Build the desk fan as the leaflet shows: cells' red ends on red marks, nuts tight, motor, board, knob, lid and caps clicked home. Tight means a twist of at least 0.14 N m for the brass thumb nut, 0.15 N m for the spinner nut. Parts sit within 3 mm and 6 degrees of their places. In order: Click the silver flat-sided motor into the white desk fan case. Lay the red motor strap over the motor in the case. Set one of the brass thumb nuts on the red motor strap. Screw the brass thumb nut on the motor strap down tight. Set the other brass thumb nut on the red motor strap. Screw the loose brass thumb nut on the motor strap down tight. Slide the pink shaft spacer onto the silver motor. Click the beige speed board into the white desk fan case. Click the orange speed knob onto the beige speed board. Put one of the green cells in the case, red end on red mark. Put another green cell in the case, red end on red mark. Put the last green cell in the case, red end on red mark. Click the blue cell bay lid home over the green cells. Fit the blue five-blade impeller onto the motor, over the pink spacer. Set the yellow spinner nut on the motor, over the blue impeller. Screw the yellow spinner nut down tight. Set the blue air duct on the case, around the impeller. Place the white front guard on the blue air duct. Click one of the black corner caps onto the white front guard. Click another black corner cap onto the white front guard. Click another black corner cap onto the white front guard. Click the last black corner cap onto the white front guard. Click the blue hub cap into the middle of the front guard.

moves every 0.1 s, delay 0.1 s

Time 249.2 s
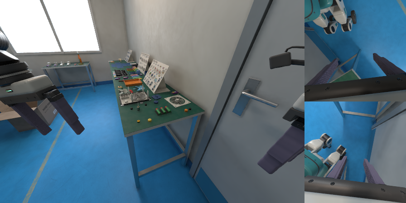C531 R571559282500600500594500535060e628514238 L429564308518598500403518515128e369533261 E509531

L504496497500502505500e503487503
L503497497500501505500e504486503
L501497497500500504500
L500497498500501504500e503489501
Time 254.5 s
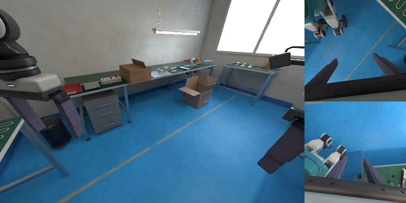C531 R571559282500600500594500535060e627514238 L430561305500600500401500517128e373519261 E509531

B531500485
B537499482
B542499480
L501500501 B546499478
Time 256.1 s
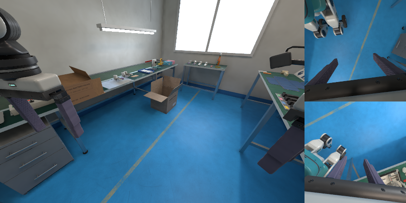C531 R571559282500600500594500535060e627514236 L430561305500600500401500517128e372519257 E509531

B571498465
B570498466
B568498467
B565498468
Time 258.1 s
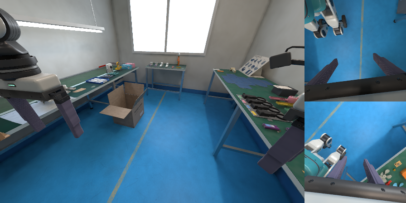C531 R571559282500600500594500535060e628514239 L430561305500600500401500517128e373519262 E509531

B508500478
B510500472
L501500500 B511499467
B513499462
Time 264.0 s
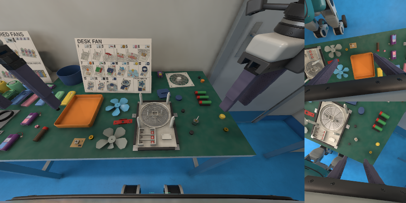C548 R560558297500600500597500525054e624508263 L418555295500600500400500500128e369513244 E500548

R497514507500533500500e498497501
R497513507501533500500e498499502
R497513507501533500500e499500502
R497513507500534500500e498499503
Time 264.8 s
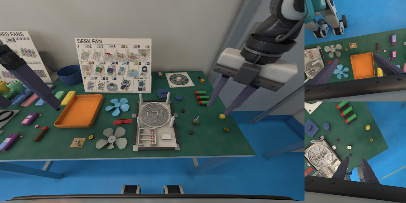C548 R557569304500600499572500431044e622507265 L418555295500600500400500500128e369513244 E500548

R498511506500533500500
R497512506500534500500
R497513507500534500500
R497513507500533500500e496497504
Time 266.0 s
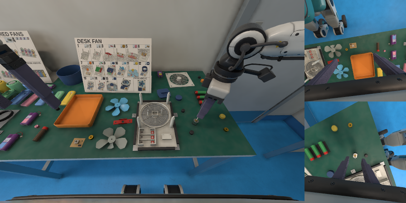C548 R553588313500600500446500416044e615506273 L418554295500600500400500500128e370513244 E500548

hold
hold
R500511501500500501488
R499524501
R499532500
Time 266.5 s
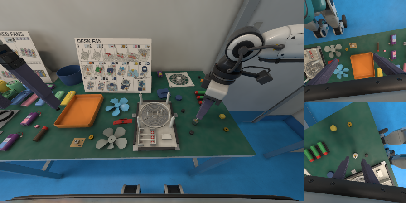C548 R553590313500600500445500416044e615507274 L418554295500600500400500500128e370512244 E500548

R500533500
R500528500e497508507
R500520500
R500511500
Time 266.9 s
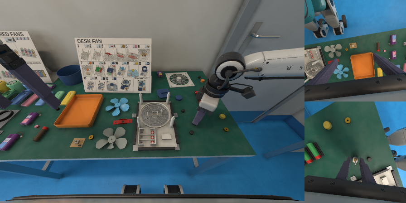C548 R553604313500600500445500416032e614512277 L418554295500600500400500500128e369512244 E500548

hold
hold
R500499500500500500468
hold
hold
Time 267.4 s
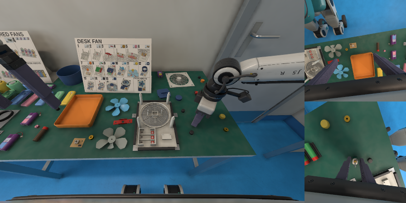C548 R553607313500600500445500416032e614513278 L418555295500600500400500500128e369513244 E500548

hold
hold
hold
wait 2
R499486501500498500500
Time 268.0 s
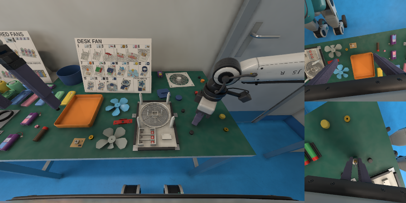C548 R553607313500600500445500416017e614513278 L418554295500600500400500500128e369513244 E500548

R495470502500496500500
R481462505500491499500
R466463508500486499500
R453473511500483500500e462484523
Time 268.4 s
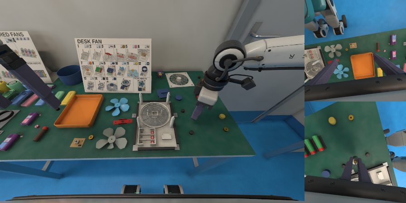C548 R547594315500600500454500411017e612509278 L418554295500600500400500500128e369513244 E500548

R445485513500481500500e454489527
R441495514500480500500e450497528
R441502514500480501500e450504526
R444511513500482501500e452510522
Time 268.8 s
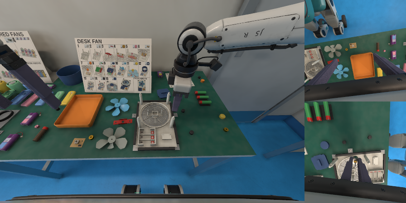C548 R523588321501600499481500402017e592505289 L418555295500600500400500500128e370512244 E500548

R451519512501485501500
R468525508501490501500
R485525505501495501500
R496517502501498501500
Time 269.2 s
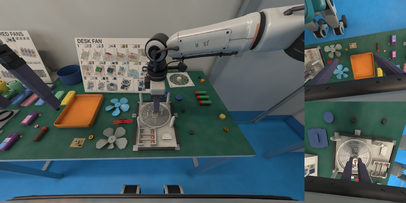C548 R506597325501600499501499400017e574510297 L418554295500600500400500500128e370512244 E500548

hold
hold
hold
R501501501
R500502501
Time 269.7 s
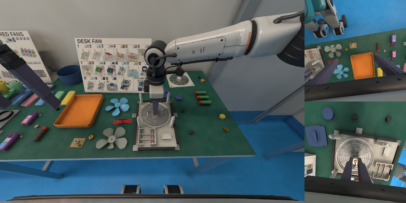C548 R505600325500600500502500400017e572512298 L418554295500600500400500500128e369512244 E500548

R500503501
R500504500
R500505500
R500505500
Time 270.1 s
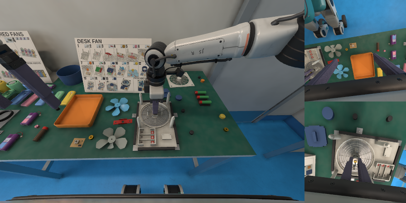C548 R505601325500600500502500400017e572513299 L418554295500600500400500500128e370512244 E500548

R500506500
R500500500
hold
hold
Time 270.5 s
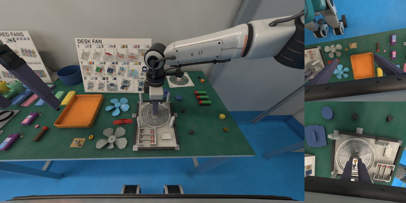C548 R505601325500600500502500400017e572513299 L418554295500600500400500500128e369513244 E500548

hold
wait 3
R499500500
R498501500
R498502499
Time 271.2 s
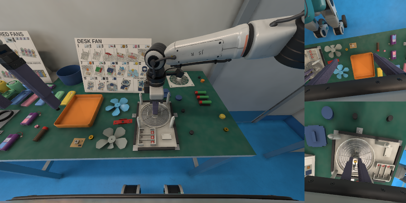C548 R505601325500600500502500400017e572513299 L418554295500600500400500500128e369512244 E500548

R500501499
R501500499
R502500500
R501500501499500500500
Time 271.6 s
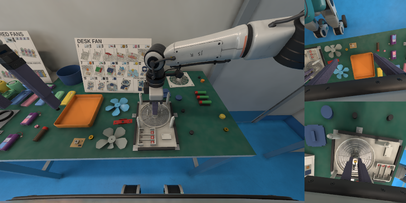C548 R505602325500600500502500400017e572514299 L418554295500600500400500500128e369512244 E500548

hold
R499500501
hold
R499500500
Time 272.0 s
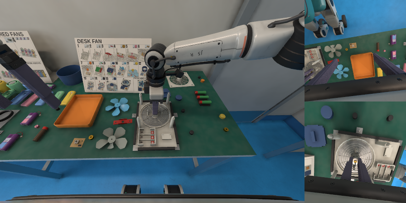C548 R505602325500600499502499400017e572514299 L418554295500600500400500500128e369512244 E500548

R499500499
hold
R500500500
R501501500
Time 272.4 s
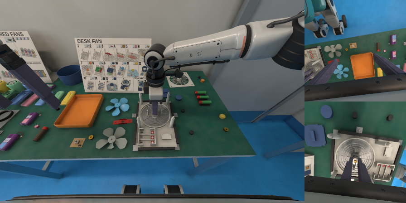C548 R504602325500600499502499400017e572514299 L418554295500600500400500500128e369512244 E500548

R501503500
R500504500
R500504501
R500504501
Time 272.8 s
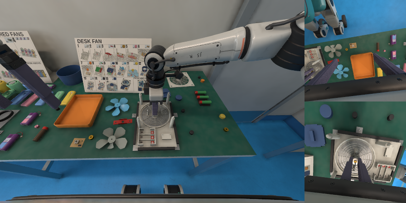C548 R505603325500600499502499400017e572515299 L418554295500600500400500500128e369512244 E500548

R500504500
R500503500
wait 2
R500505500
R500507500
R500509500
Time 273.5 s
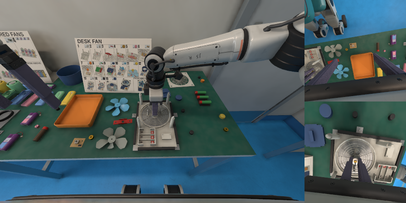C548 R505604326500600500502500400017e572515300 L418554295500600500400500500128e369513244 E500548

R500510500
R500510500
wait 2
R500505500
R500501500500500500511
hold
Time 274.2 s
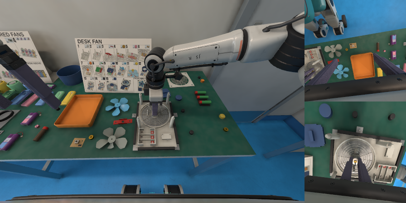C548 R505604326500600500502500400017e572515300 L418554295500600500400500500128e369513244 E500548

R500500500
hold
hold
hold
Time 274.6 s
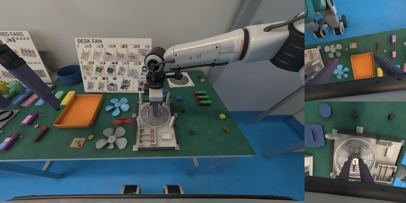C548 R505604325500600500502500400028e572515299 L418554295500600500400500500128e370512244 E500548

R500498500 L502502501500501500460
R500487500 L511510505500507500460
R501473500500500500512 L521519509500514500460
R507460497 L530527513500522500500
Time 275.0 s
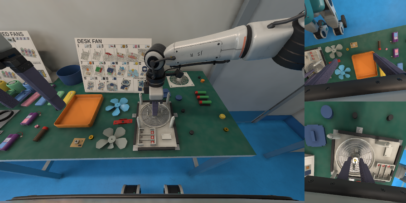C548 R505600325500600500502500400038e572514299 L422557297500600500400500508128e370512245 E500548

R515455493 L536532516500529500500
R529461488 L537532516501533499460e516492529
R542472483e542482480 L536531516501535499461e517494529
R550484479e548489476 L535530515501535499500e519497531
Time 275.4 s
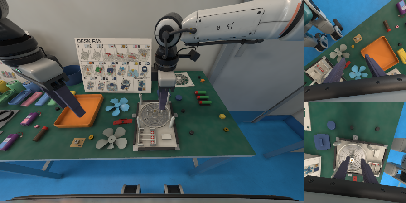C548 R514583321500600500502500400040e581506294 L437571303499600499413500550061e376508257 E500548

R553493478e550497474 L534530516501534499500
R554498478 L534531516501534499500
R554500478 L535532516500534499500
R554501477 L536535516500533499500
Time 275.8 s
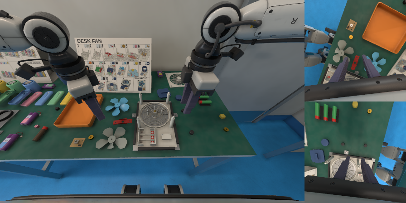C548 R537579312499600500502500400040e603503282 L452584310499600499450500587051e385508272 E500548

R554501477 L534537516501530499500e530511532
R554501477 L525534512501521499500
R554501477 L514527507501512499500
R554501477e533524452 L506516503501505500500
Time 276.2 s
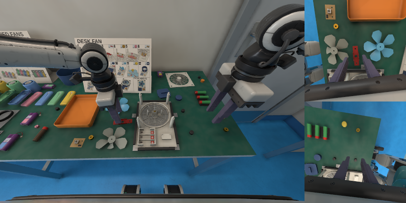C548 R560579302499600500502500400040e623510265 L464600315500600499486501599051e397513285 E500548

R552501478e528527452
R546501481e521528458 L500500501501500500500
R538501485e513523467
R522501491
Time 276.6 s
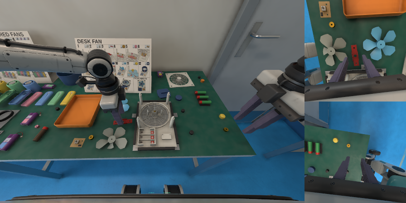C548 R581580293499600500502500400040e636522244 L465602316499600500489500599051e399515287 E500548

hold
hold
R500500500
L500501500500500500482
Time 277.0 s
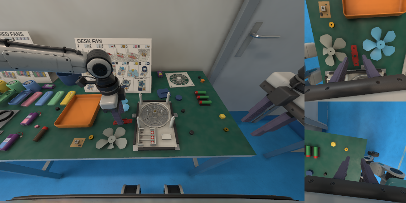C548 R585580292500600500502500400040e637526239 L465602316500600500489500599051e399515287 E500548

L500509500
L499517499
L500514499
hold
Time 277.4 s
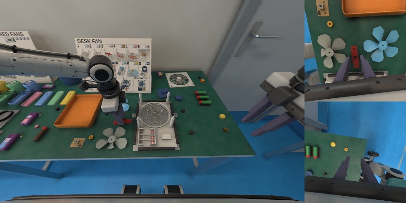C548 R585580291500600500502500400040e637526240 L465607316499600500489500599033e399517288 E500548

hold
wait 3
L500501500
L500503500
L500505500
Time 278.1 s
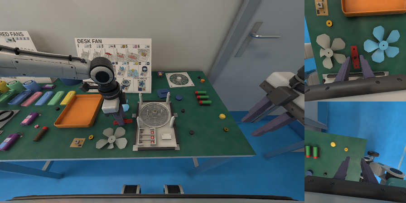C548 R585580292500600500502500400040e637526240 L465607316500600500489500599033e399517288 E500548

L500505500
L500505500
L500505500
L500504500
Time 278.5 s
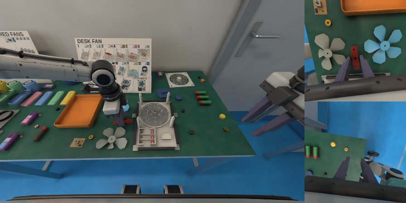C548 R585580292500600500502500400040e637526240 L465610316500600500489500599033e399519288 E500548

hold
L499501500
hold
hold
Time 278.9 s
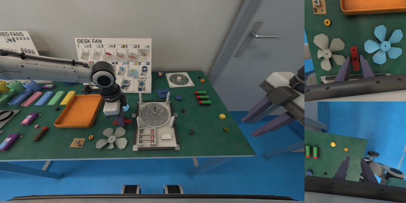C548 R585580292500600500502500400040e637526240 L465611316500600500489500599033e399519289 E500548

L500500500500500500467
hold
hold
hold
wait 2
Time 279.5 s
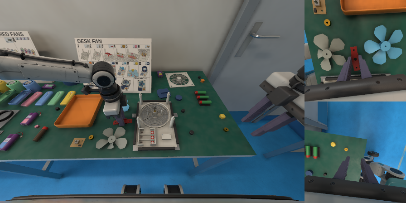C548 R585580292500600500502500400040e637526240 L465611316500600500489500599024e399519289 E500548

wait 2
L501485500
L502469501e498483494
L508456502500501500500e503478495
L517452504500502500500e512478500
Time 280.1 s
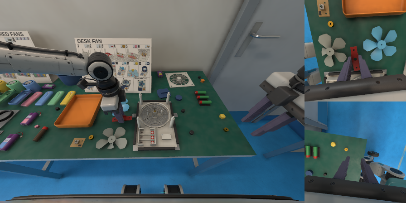C548 R585580292500600500502500400040e637526240 L466602316500600500489500599024e399516287 E500548

L532459508500503500500e528481509
L546472512500504500500e542486517
L555486514500504500500e551494521
L557497514500504500500e554501520
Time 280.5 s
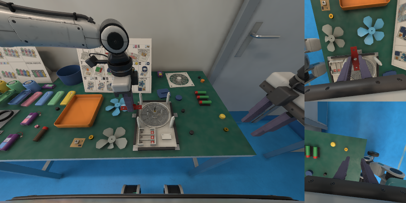C548 R585580292500600500502500400040e637526240 L482586320500600500494500600024e410508291 E500548

L555509513500503499500e552509517
L548518512501502499500e546513513
L530525508e528514508
L511527504e510513505
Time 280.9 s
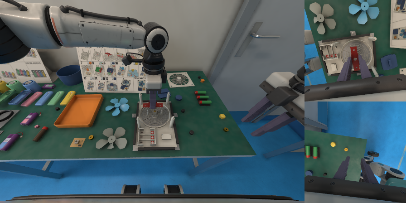C548 R585580291500600500502500400040e637526240 L504590325499600499498501600024e433510298 E500548

L501518502e500509503
Le498503501
hold
L500500500500501500500
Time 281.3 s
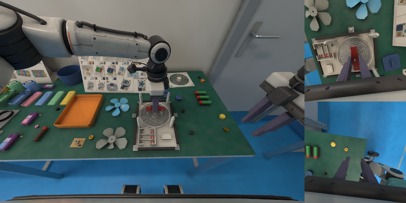C548 R585580292500600500502500400040e637526240 L505597326500600500498500600024e436514300 E500548

hold
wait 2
L499501499
L499503499500499500500
L499504500
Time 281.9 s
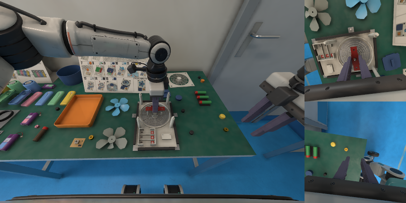C548 R585580291500600500502500400040e637526240 L505597325500600500499500600024e436514300 E500548

L499504500
L500504500
L500505500
L500505500
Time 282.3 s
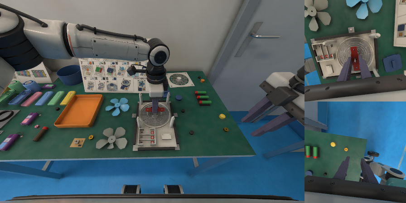C548 R585580292500600500502500400040e637526240 L505599325500600500498500600024e436515300 E500548

L500505500
L500504500
L500504500
hold
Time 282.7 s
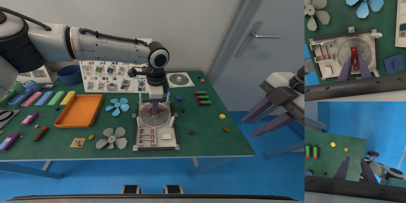C548 R585580292500600500502500400040e637526240 L505601325500600500498500600024e436516300 E500548

L500501500
hold
hold
E509500
E532498
